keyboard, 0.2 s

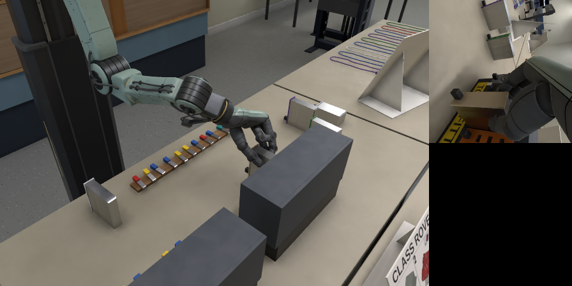R 127 596 727, 45 80 -39, 67 -1 74, 21, tips 19 36 148, 30 76 150, 8 77 149, -14 51 68. Base. Camera 754, 0 60 80, 100 0 0

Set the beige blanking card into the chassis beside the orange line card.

> d12 s11 x14
